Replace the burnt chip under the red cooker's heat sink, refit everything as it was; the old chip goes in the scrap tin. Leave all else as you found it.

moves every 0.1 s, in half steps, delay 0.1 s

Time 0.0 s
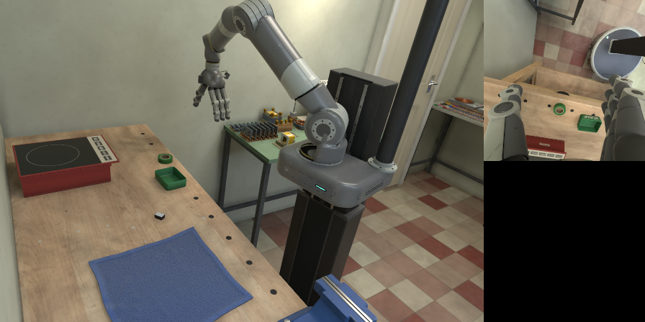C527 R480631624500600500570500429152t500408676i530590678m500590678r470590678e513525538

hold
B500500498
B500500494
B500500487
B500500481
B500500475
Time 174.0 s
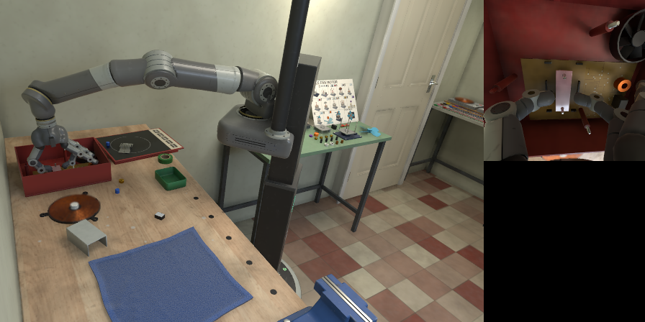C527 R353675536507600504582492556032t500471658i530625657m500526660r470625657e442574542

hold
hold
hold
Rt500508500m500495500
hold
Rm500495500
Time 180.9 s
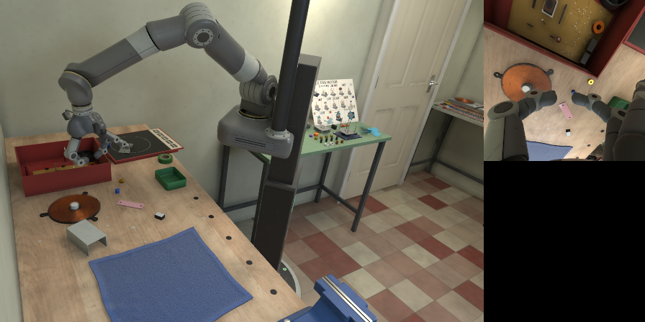C527 R389651521506600507557491582024t500475658i530625657m500523660r470625657e472536528

R399502544500530500500
R399502542499528502500
R407504538499526502500
R417508536499524502500
R442522526499518502500
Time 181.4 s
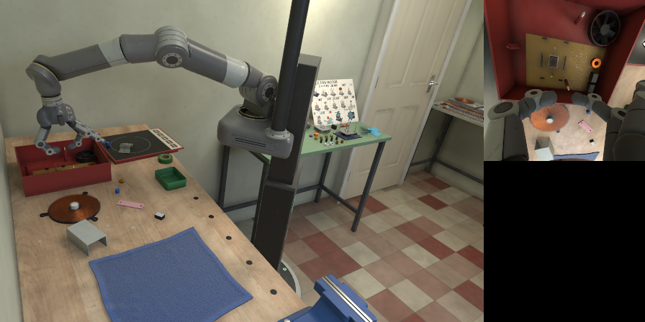C527 R362652532508599506577490563024t500475658i530625657m500523660r470625657e451556537

R470532512499508502500
R491524501
R499508497
R500500500499500502500
hold
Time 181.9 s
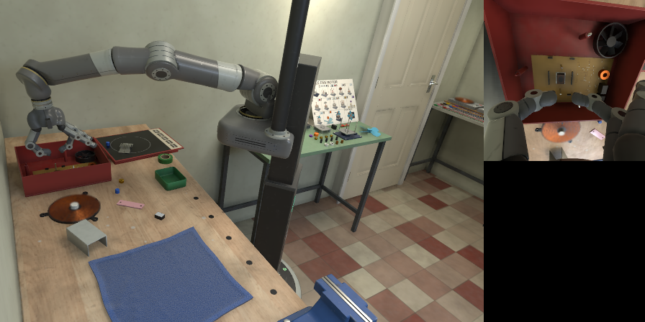C527 R353657536508599506582490556024t500475658i530625657m500523660r470625657e443567543

hold
R500514500
R500532500
R498550499
R498560499
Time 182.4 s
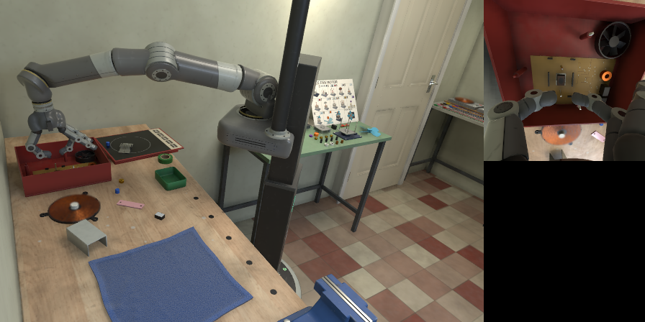C527 R353659536508600506582490556024t500475658i530625657m500523660r470625657e443569543

R501562503
R500552500
R500538500
R500526500
R499514502
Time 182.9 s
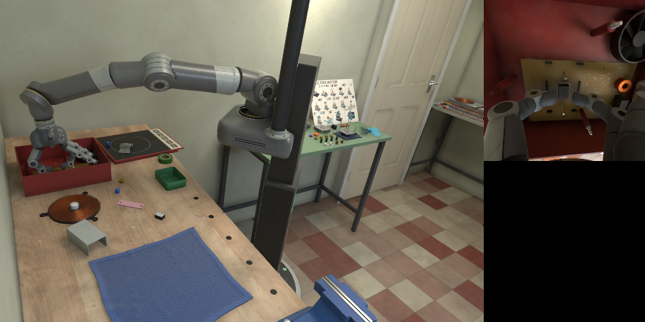C527 R353675535508600506582490556024t500475658i530625657m500523660r470625657e441577543

hold
hold
hold
Rt500506500m500495500
hold
Rm500495500
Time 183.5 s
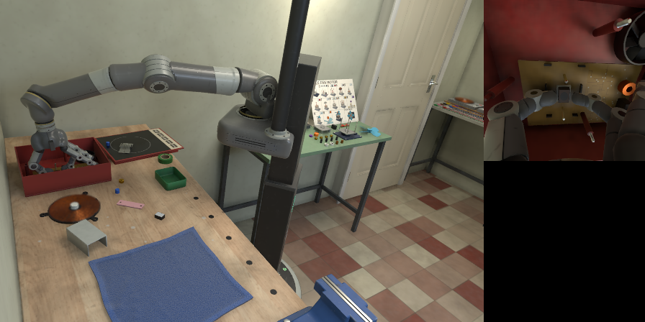C527 R353677536508600505582490556023t500476658i530625657m500522660r470625657e441578543

Rt500504500m500495500
Rt500503500m500495500
Rt500499499m500499499
Rt500501498i500497502m500495497r500498502
Ri500496504r500496503
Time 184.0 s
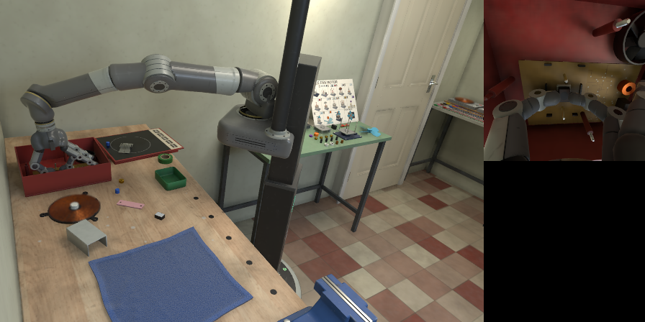C527 R353677536508600505582490556013t500481659i530625657m500517661r470625657e441578543

Rt500503499i500494505m500494498r500495504
Rt500504498i500492506m500493497r500495504
Rr500492506
Rt500505497i500493505m500492496
Ri500493505m500491496r500492506
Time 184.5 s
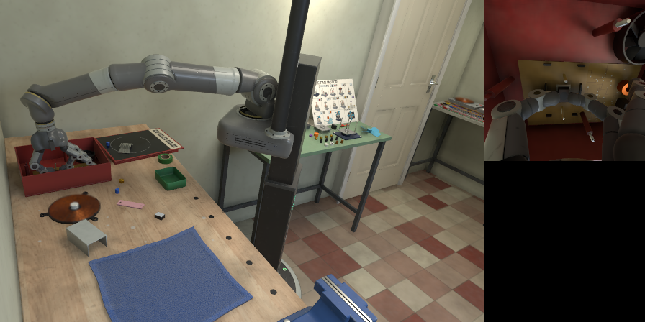C527 R353677536508600505582490556013t500480658i530617663m500516660r470621660e441578543

Ri500508494r500507494
Ri500508494r500508493
Rt500506497
Ri500508493r500505496
Rr500501499
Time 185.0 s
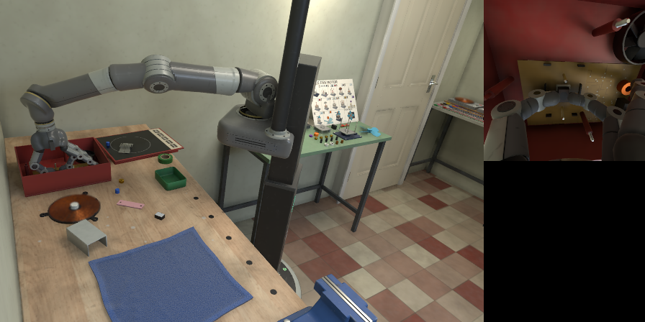C527 R353677536508600506582490556012t500480658i530619661m500516660r470626656e441578543

Rr500499501
Rr500501499
hold
hold
hold
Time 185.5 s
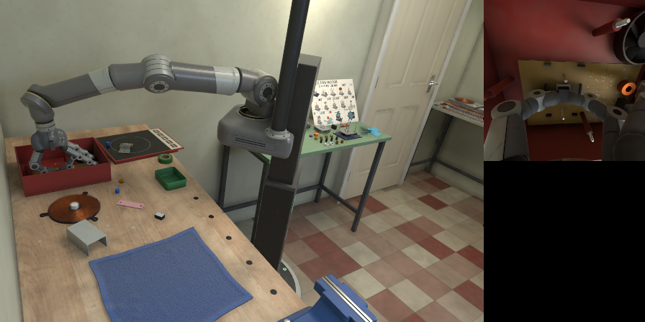C527 R353677536508600505582490556012t500480658i530626656m500516660r470627655e441578543

R500486500
R500468500
R500442500
R504422501
R516410502500494500500
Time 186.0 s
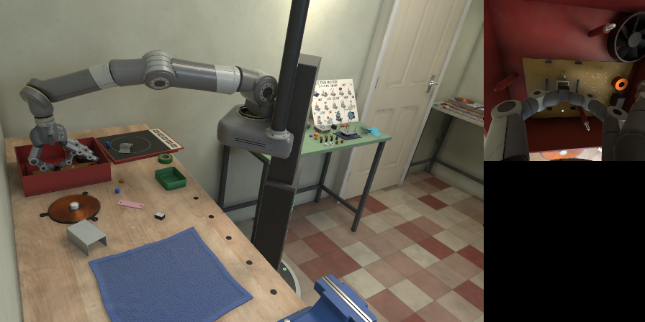C527 R353670536508600505582491556012t500480658i530626656m500516660r470628653e442574543

R533412503498484499500
R554438505498474499500
R571470509498468499500
R586490510498462499500
R598496510498456499500
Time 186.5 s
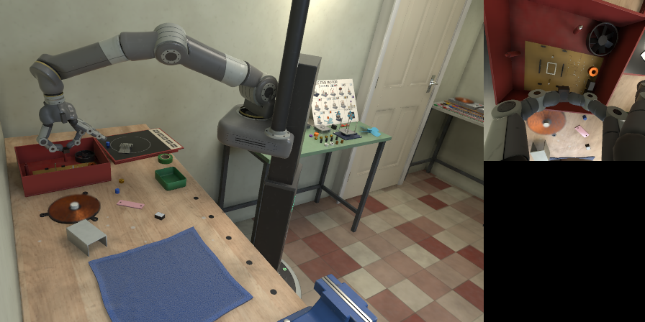C527 R364652537506600505571492570012t500480658i530626656m500516661r470628653e453550538

R607498511498452499500e569418491
R608498512500452500500e568424501
R607500511501452498500e563426514
R606500513499452497500e559432524
R606500513496452499500
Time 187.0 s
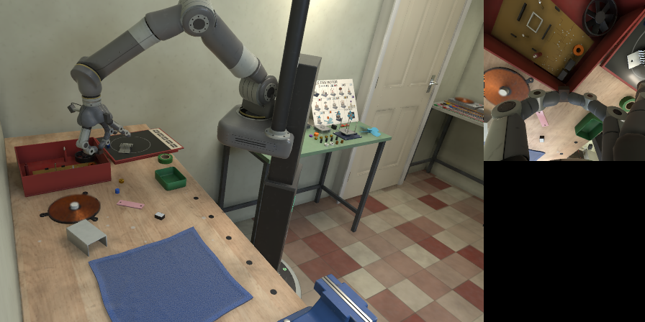C527 R393651540503600505533494594012t500480658i530626656m500516661r470628653e472526539

R607500511498452499500
R607498511498452499500
R606500513498452499500
R604500513498452499500
R606500513499452497500
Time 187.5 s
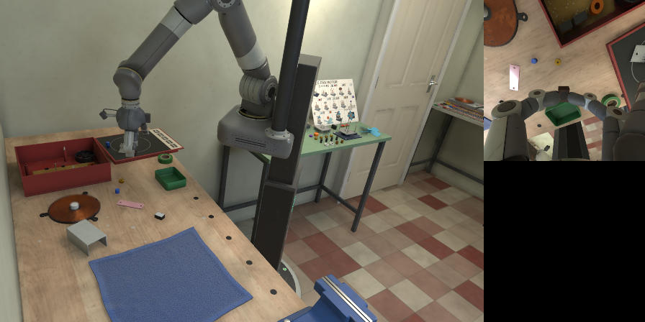C527 R422652543500600503486497599012t500480658i530626656m500516661r470628653e489510549

R606500513499452497500
R605502511496452499500
R588522511496460499500
R553556507499478497500
R521572501501492498500
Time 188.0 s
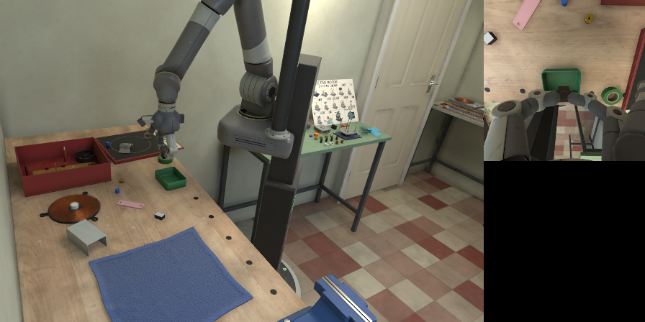C527 R451654547499600500444500583012t500480658i530626656m500516661r470628653e501501561

R504562499
R503538503
hold
R500502500
hold
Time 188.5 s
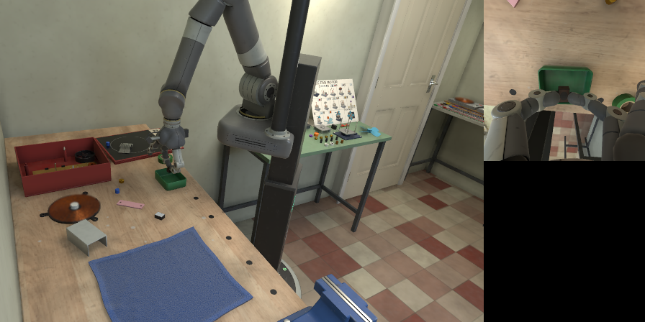C527 R454667547500600500441500581012t500480658i530626656m500516661r470628653e491506555

R500500500500498500500
hold
hold
R498516506
R497532509
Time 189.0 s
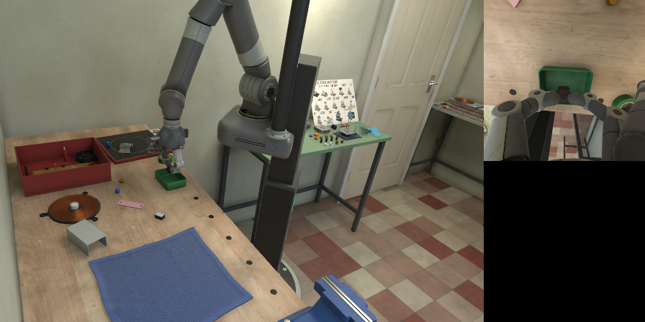C527 R453667547500600500441500580012t500480658i530626656m500516661r470628653e490506555

R498534506
R499524502
R500512500
hold
hold
